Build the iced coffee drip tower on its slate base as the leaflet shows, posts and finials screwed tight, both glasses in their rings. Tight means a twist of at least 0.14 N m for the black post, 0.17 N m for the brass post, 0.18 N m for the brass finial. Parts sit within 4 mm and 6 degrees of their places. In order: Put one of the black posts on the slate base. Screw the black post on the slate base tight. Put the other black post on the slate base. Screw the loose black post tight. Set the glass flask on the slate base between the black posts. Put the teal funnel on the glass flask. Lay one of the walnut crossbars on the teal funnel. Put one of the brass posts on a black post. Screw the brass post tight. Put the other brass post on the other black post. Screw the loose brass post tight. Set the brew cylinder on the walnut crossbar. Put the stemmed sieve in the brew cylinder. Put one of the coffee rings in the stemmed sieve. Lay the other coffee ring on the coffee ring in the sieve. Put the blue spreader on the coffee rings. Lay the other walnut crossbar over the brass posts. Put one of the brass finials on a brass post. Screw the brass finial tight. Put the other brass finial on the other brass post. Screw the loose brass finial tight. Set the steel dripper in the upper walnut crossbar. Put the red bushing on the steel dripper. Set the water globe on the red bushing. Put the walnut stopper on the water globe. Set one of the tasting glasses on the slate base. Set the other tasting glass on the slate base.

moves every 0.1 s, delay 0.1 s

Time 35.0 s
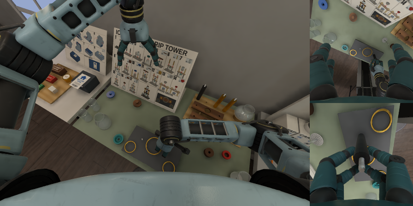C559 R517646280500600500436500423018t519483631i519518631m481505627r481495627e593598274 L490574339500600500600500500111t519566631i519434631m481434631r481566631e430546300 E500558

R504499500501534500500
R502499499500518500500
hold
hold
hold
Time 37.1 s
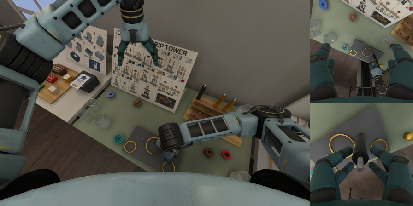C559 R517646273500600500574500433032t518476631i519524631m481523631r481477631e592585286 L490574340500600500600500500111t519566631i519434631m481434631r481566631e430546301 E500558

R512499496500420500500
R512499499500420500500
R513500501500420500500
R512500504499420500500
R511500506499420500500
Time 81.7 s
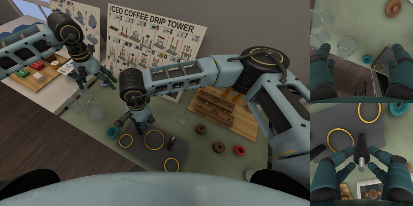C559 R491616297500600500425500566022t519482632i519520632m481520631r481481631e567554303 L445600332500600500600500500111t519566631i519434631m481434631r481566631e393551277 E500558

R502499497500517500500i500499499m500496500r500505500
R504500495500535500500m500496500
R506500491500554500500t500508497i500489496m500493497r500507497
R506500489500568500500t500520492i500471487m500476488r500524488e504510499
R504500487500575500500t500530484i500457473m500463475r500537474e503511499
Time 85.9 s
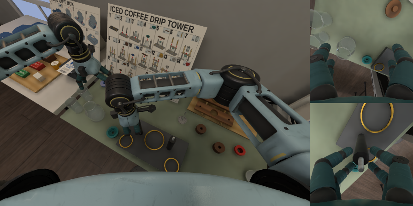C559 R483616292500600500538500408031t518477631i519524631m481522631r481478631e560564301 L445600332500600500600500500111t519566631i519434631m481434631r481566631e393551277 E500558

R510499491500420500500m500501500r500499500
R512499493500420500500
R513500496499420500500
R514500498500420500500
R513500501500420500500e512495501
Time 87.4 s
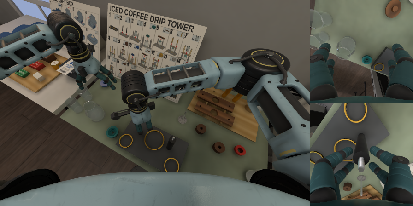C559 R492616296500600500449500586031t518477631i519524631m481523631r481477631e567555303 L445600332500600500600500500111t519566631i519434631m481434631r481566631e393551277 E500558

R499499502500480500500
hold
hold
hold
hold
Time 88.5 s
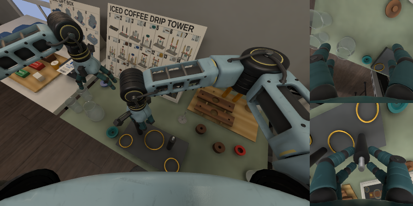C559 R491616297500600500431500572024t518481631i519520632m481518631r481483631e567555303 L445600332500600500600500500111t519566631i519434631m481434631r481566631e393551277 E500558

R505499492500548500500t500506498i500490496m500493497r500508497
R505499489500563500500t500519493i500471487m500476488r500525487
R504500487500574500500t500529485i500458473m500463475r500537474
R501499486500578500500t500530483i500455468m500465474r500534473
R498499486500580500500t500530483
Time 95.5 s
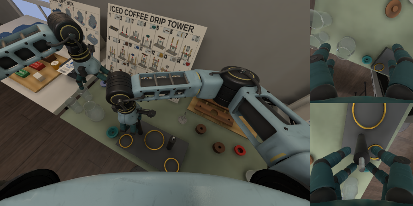C559 R483616295500600500483500402039t519472631i519528631m481522630r481479630e559567301 L445600332500600500600500500111t519566631i519434631m481434631r481566631e393551277 E500558

Rm500505501
Rm500503501
hold
Rr500499500
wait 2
R501488499 L495505493500498500500t500488500i500512500m500512500r500488500
R501475499 L488512487500495500500
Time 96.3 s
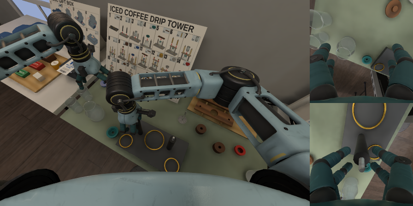C559 R483616295500600500483500402039t518472631i519528631m481527631r481473631e559566301 L445600332500600500600500500111t519564631i519436631m481436631r481564631e392551277 E500558

R500458499 L477522479500490500500t500489500i500511500m500511500r500489500
R501448499e497468505 L469529474500486500500t500490499i500510499m500510499r500490499
R508451501e504466505 L466532473500484500500t500496501i500506501m500506501r500494501
R519461504e519464505 L467530475500485500500t500484500i500525500m500525500r500475500
R538474510e537472502 L473525480500488500500t500496500i500506500m500506500r500494500e486503471
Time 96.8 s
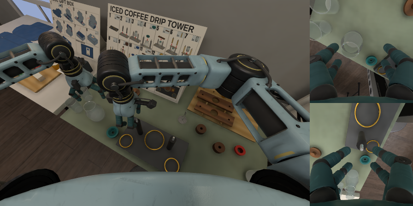C559 R485599296500600500483500402039t518472631i519528631m481527631r481473631e561556303 L434611323500600500598500517077t519547632i519454632m481454632r481547632e385554264 E500558

R555484515e554481499 L480519485500491500500t500483499i500524498m500524498r500476498
R571492519e569493492 L489511490500494501500t500505499i500492499m500492499r500508499e495499488
R581500521
R585509522 Lt500510500
R586517522 L500500499500500500500
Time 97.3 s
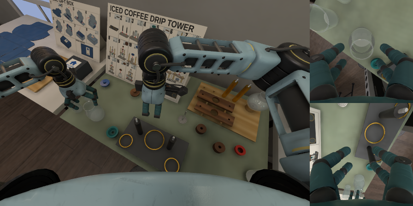C559 R511595303499600500483500402039t518472631i519528631m481527631r481473631e587552299 L428616319500600500597500526073t519546631i519456631m481456631r481544631e382554258 E500558

R585524521
R585528520 L500499499i500498500m500498500r500502500
R584529521
R582527520
R575524519
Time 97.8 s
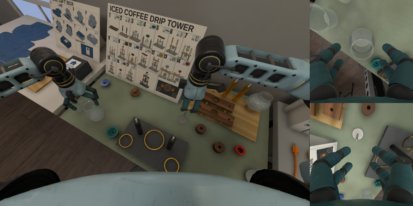C559 R543605312499600500483499401039t518472631i519528631m481527631r481473631e614556282 L428616319500600500597500526078t519547631i519453631m481453631r481547631e382554258 E500558

R566520516
R552516513
R539512509
R524507505
R512503502
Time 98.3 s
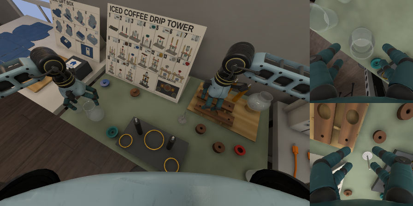C559 R564612318500600500483500401039t518472631i519528631m481527631r481473631e623557269 L428616319500600500597500526078t519547631i519453631m481453631r481547631e382554258 E500558

hold
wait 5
R499500499
hold
hold
hold
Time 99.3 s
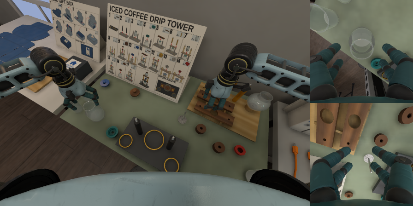C559 R565612318500600500483500402039t518472631i519528631m481527631r481473631e623557269 L428616319500600500597500526078t519547631i519453631m481453631r481547631e382554258 E500558

L501511499t500495500i500505500m500505500r500495500
L501521499t500489500i500511500m500511500r500489500
L501524499t500489500i500511500m500511500r500489500
L500520499t500489500i500511500m500511500r500489500
L500512499t500488500i500512500m500512500r500488500
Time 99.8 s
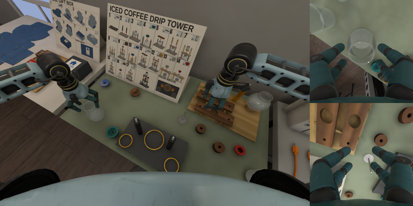C559 R564612318500600500483500402039t518472631i519528631m481527631r481473631e623557269 L428622319500600500597500526056t519536631i519463631m481463631r481537631e382555259 E500558

Lt500488500i500512500m500512500r500488500
Lt500492500i500512500m500512500r500488500
Lt500496498i500506498m500506498r500494498
Lt500492497i500513496m500514496r500487496
Lt500487495i500519493m500521493r500480493
Lt500487497m500520494r500481494
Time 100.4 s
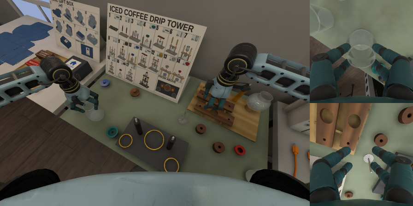C559 R564612318500600500483500402039t518472631i519528631m481527631r481473631e623557269 L428624319500600500597500526037t519527630i519473631m481472631r481527631e382556259 E500558

hold
L501496499
L501493499
L504486499
L509480500
L523475501500499500500
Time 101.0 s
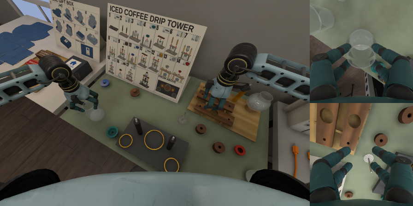C559 R565612318501600500483500402039t518472631i519528631m481527631r481473631e623557269 L429621319500600500597500526037t519526630i519473631m481472631r481527631e382555259 E500558

L541472502500498500500i500519494m500520494r500481494
L559471503500497500500t499486496i500521493m500523492r500478493
L573473501500495500500
L580476498500494500500e537499554
L584480493500493500500e544497555
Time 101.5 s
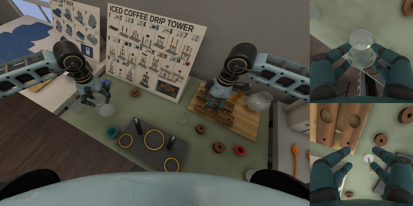C559 R564612318501600500483500402039t518472631i519528631m481527631r481473631e623557269 L448611321500600500595500530036t519526630i519474631m481473631r481527631e387555270 E500558

L585482488500492500500
L584484483500491499500
L583485478500491499500
R500499499 L581487472500491499500
L576491466500491499500
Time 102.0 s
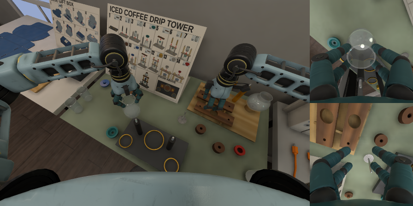C559 R564612318501600500483500402039t518472631i519528631m481527631r481473631e623557269 L484604314499600500591501542036t519526630i519474631m481473631r481527631e411554293 E500558

L568495460500491499500
L553500456500493499500
L535505452500495499500
L517513451
L502520452
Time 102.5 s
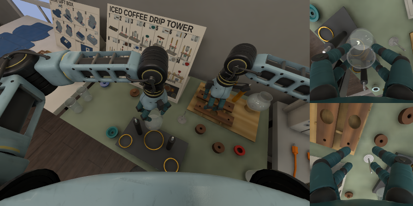C559 R564612318500600500483500402039t518472631i519528631m481527631r481473631e622557269 L505605297499600500587501550036t519526630i519474631m481473631r481527631e429556301 E500558

L495525459
L494525470
L496520482
L498512491
hold
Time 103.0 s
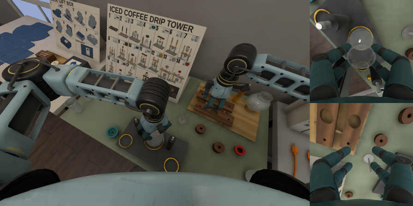C559 R564612318500600500483500402039t518472631i519528631m481527631r481473631e623557269 L504614286500600500587500550036t519526630i519474631m481473631r481527631e429560300 E500558

hold
hold
hold
hold
L499499499
L498499499
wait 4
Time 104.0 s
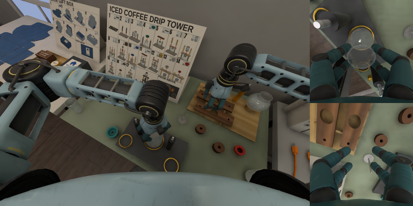C559 R564612318500600500483500402039t518472631i519528631m481527631r481473631e623557269 L504614286500600500587500550036t519526630i519474631m481473631r481527631e429561300 E500558

L499502499
L499504498
L499506498500500499500
L499506498
L499505499
L499505499
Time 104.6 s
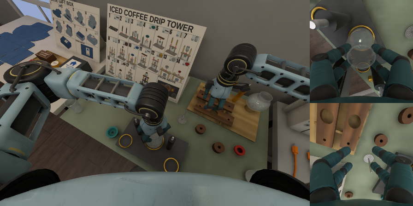C559 R564612318500600500483500402039t518472631i519528631m481527631r481473631e623557269 L504617285501600500587500550036t519526630i519474631m481473631r481527631e428562300 E500558

L499505499
L499505499
L499505499
hold
hold
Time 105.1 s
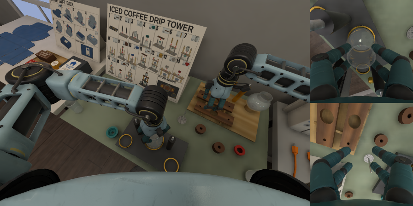C559 R564612318500600500483500402039t518472631i519528631m481527631r481473631e623557269 L504619285501600500587500550036t519526630i519474630m481473631r481527631e428563300 E500558

L499499499
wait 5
L499500499t500490497i500516495m500517495r500483495
Lt500497499i500505499m500506499r500494499
Lt500501500i500499500m500499500r500501500
Lt500503500i500497500m500497500r500503500
Lt500505500i500495500m500495500r500505500
Lt500510500i500489500m500490500r500510500
Lt500510500m500490500r500510500
Lt500506500i500494500m500494500r500506500
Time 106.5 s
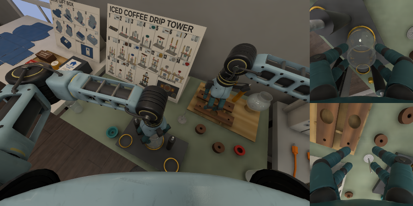C559 R564612318500600500483500402039t518472631i519528631m481527631r481473631e623557269 L503619285501600500587500550056t519537630i519464631m481464631r481536631e428563300 E500558

Lm500498500r500502500
hold
Lt500499500
Lt500499500
Lt500499500
Lt500500501
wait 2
L500489499t500512500i500488500m500489500r500511500
L498478499
L493468499m500490500r500510500
L486465500i500495500
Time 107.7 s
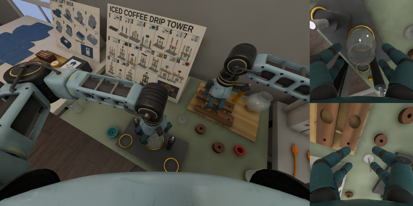C559 R564612318500600500483500402039t518472631i519528631m481527631r481473631e623557269 L503614285501600500587499550080t519549631i519452631m481452631r481548631e428561300 E500558

L474467505500499500500
L465473511500498500500
L457483523500494501500
L454495533500490501500
L452509538500486501500
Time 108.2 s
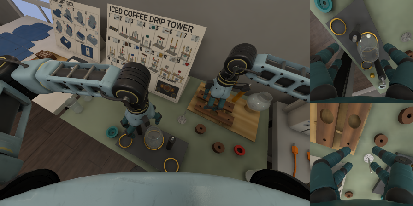C559 R564612318500600500483500402039t518472631i519528631m481527631r481473631e623557269 L490604292501600500584499555083t519550631i519450631m481450631r481549631e414556295 E500558

L451522536500485501500
L447535525500485501500
L444544513501487501500
L442551498501491501500
L442554488
